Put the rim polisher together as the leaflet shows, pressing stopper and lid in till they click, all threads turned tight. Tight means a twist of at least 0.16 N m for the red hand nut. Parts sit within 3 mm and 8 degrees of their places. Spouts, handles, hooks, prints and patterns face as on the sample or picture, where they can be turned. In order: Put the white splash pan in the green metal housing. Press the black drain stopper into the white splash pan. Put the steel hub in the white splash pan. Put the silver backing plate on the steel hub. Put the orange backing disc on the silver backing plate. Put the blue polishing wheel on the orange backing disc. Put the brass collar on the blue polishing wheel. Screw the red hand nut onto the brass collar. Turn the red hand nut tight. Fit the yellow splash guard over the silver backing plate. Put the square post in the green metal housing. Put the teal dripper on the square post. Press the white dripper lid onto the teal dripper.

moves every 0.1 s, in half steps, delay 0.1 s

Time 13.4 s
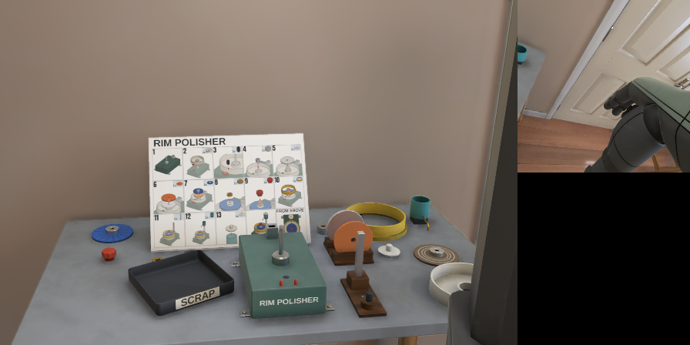C520 R677592519500600500527500596115t519487648i527625649m505626650r484626645e626585438

hold
R487510499500498500500t500503501i500496501m500496500r500496500
R468526497500494500500t500507501i500493501m500493500r500493500
R446542494500488500500t500510501i500490501m500490500r500490500
R429552493500484500500t500511500i500490500m500489500r500489500
R422558494500484500500t500511500i500490500m500489500r500489500
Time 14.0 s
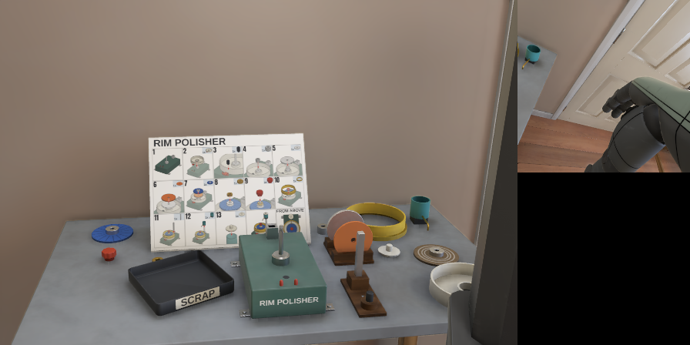C520 R668599518500600500521500598102t520496649i527616650m505617650r484618645e621588435

R422560494500484500500t500511500i500490500m500489500r500489500
R423562493500482500500t500511500i500490500m500489500r500489500
R423562493500482500500t500511500i500490500m500489500r500489500
R422562494501484503500t500505500i500499500m500499500r500496500
R424560495501484503500t501518498i500492499m500495499r500496500
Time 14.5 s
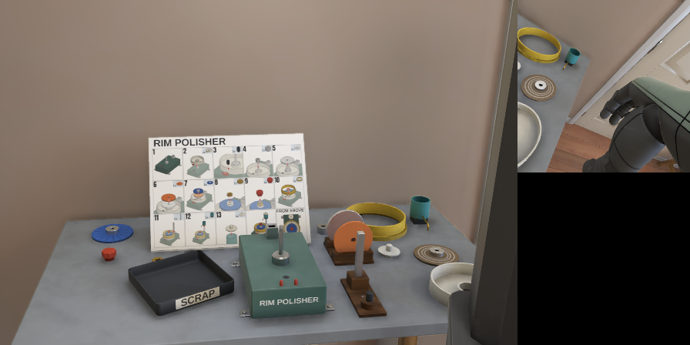C520 R647616516501600500504500600069t520512649i527600650m505600650r484600645e606594423

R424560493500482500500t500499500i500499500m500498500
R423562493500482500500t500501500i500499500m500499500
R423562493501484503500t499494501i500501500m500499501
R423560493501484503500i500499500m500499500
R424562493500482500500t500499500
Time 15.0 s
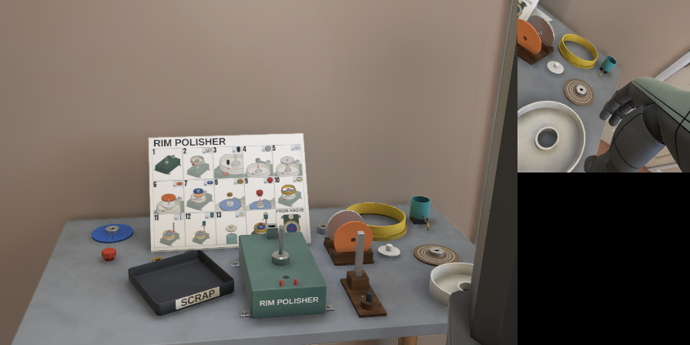C520 R625633515500600500488500599064t519516649i527598650m505599650r484598645e596597412

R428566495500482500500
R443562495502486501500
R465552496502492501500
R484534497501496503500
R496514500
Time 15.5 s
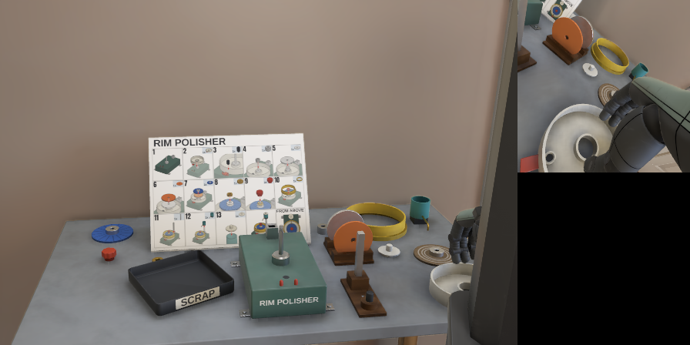C520 R610649513500600500476500597063t519515649i527597650m505598650r484598645e592597405

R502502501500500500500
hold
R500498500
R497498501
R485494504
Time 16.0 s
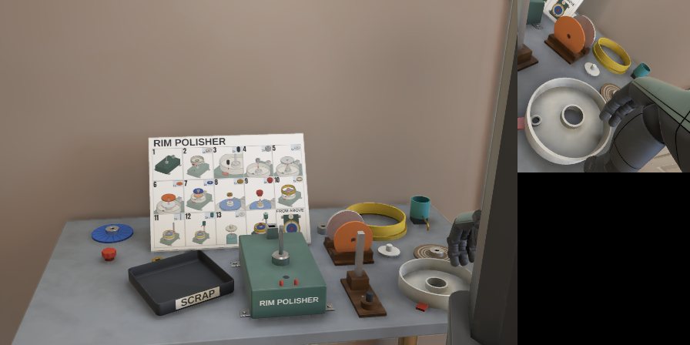C520 R610650513500600500475500597063t519515649i527597650m505598650r484598645e592597404

R467488512
R446484518
R432482521
R445498516
R472520510
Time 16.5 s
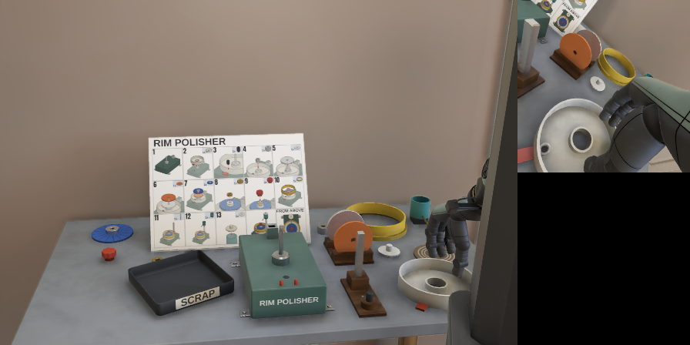C520 R597647517501600500475500597064t519515649i527597650m505598650r484598645e592597405

R489520504
R498508499
hold
hold
R498520499
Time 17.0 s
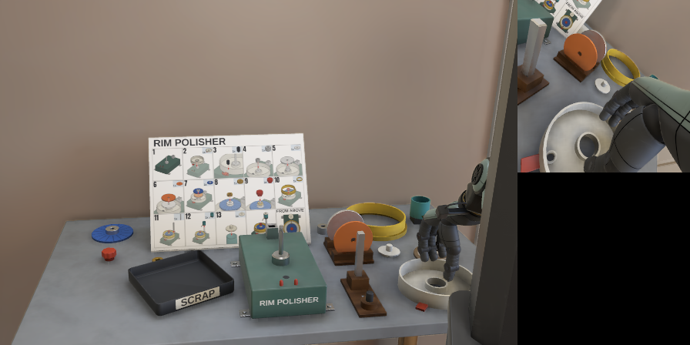C520 R595650518500600500475500597064t519515649i527597650m505598650r484598645e592597405

R497538501
R497542501
R500534500502500501500
R501524498
R500514500
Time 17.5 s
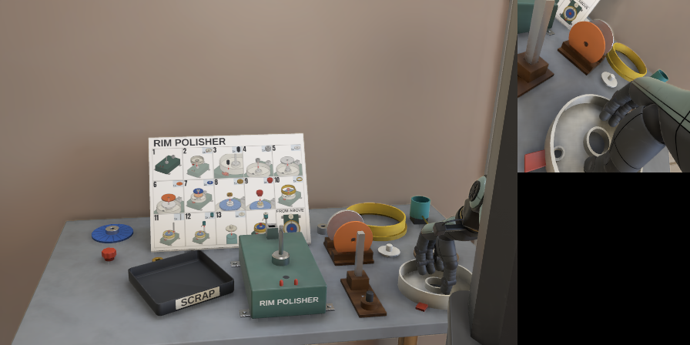C520 R594659518500600500475500597064t519515649i527597650m505598650r484598645e592597405

R500506500
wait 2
Rt500503500i500496500m500497500r500496500
Rt500505500i500495500m500495500r500495500
Rr500495500
Rt500505500i500495500m500495500r500495500
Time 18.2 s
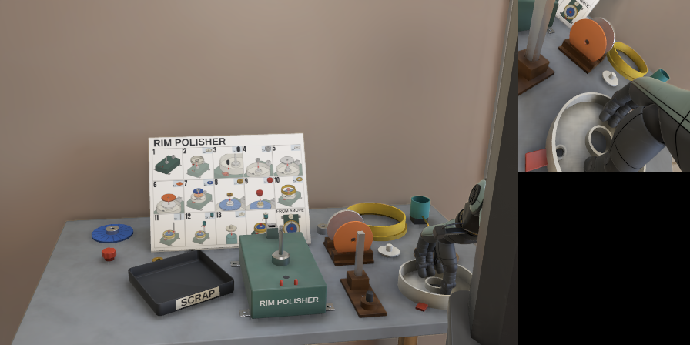C520 R594660518500600500475499597061t519516649i527595650m505595650r484595645e592597405

Rt500504500i500494500m500495500r500495500
Rt500504500m500495500r500495500
Rt500505500i500494500m500495500r500495500
Rt500505500i500494500m500495500r500495500
Rt500505500i500494500m500495500r500495500
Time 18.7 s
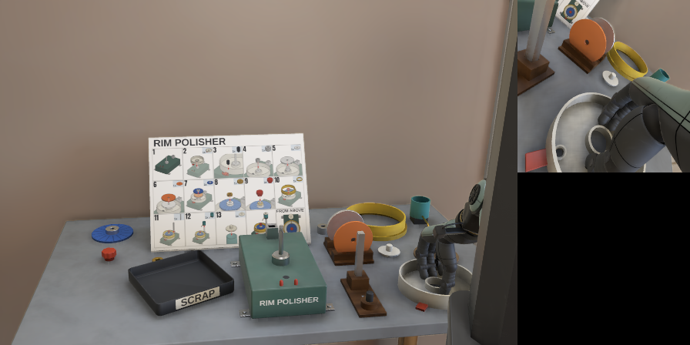C520 R594659518500600500475499597049t519520649i527588650m505588650r484588645e592597405

Rt500505500i500493500m500495500r500495500
Rt500501500i500493500m500495500r500495500
Rt500502499i500497499m499500500r500495500
Rt501512498i500494498m500499499r500496500
Rt502523496i500490497m500497499
